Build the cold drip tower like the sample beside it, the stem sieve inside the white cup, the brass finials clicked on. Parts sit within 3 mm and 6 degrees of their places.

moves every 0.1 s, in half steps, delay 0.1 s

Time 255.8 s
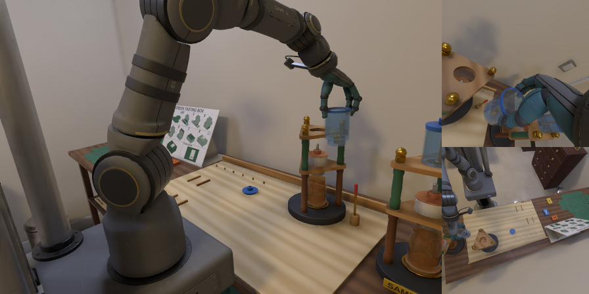C517 R570533421500600500597500525052t513506605i518571605m503571605e487480358

R494456620500470500500
R487490617500472500500
R486512605500476500500e546538545
R488522580501482498500
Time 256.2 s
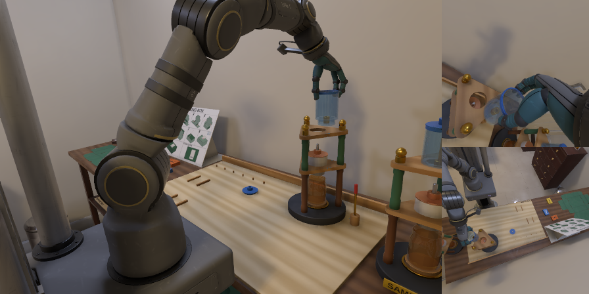C517 R569527439499600500592501540052t513506605i518571605m503571605e496486365

R491522555501488498500
R495514531501492498500
hold
hold
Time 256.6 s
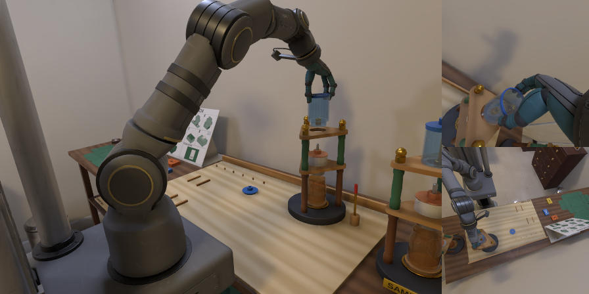C517 R567530448500600500589500546052t513506605i518571605m503571605e500490370

hold
hold
R501502498502500501500
R501506498504500502500
